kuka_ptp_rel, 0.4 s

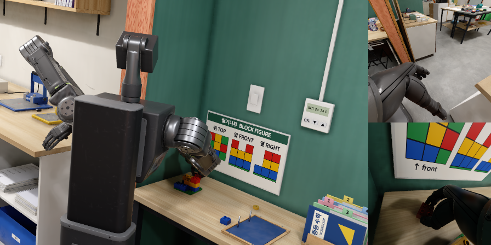R joints 55 6 -59 49 5 -74 115, 694 -114 33, 34 17 -92, 45 -89 0, 26, tips 12 19 104, 20 57 106, 6 58 105, -8 34 50, -17 33 46. L joints -24 130 -4 144 -99 81 51, 290 416 196, 42 40 -82, 85 -48 21, 81, tips 13 10 103, 18 -89 104, 3 -89 105, -11 -90 102, -24 -88 86. Torso joints 704. Base. Camera -1241 -542 790, 93 26 -25, 29 -95 12

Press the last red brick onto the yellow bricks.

R: PTP_REL {A1 0.05, A2 9.86, A3 -0.79, A4 17.33, A5 8.17, A6 0.82, A7 -12.52}
R: GRIP(10.7)
R: SET_thumb({thumb_x 0.6, thumb_y 1.0, thumb_z 0.0})
R: SET_index({index_x -0.2, index_y -1.2, index_z -1.3})
R: SET_ring({ring_x -0.5, ring_y 0.7, ring_z -3.7})
R: SET_little({little_x -0.4, little_y 1.1, little_z -1.6})
L: PTP_REL {A1 0.27, A2 -0.01, A3 -0.15, A4 -0.02, A5 0.08, A6 -0.01, A7 -0.21}
SET_torso({t1 -0.8})
